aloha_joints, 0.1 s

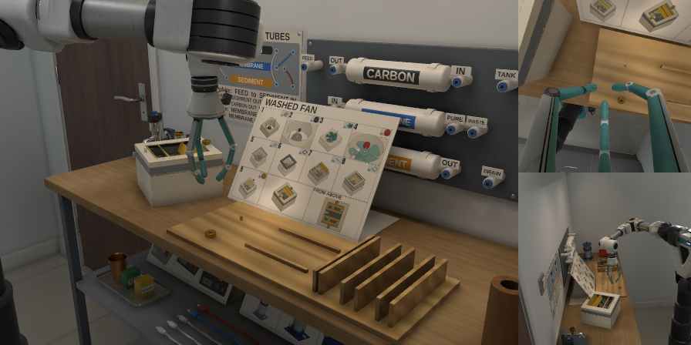R joints 43 86 -55 116 -98 80 -22, 364 -382 128, 1 1 -100, -62 -78 -2, 34, tips 0 -24 200, 20 12 200, -20 12 200. Torso joints 479. Base. Camera -600 -951 513, 86 39 -32, 41 -91 -1
[0.757, 1.495, -0.959, 2.025, -1.713, 1.398, -0.379, 0.20, 0.000, -0.024, 0.200, 0.020, 0.012, 0.200, -0.020, 0.012, 0.200, 0.479, 0.000, 0.000, 0.000]

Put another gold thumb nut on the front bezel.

[0.656, 1.650, -1.036, 2.080, -1.712, 1.202, -0.767, 0.20, 0.000, -0.024, 0.200, 0.021, 0.012, 0.200, -0.021, 0.012, 0.200, 0.479, 0.000, 0.000, 0.000]
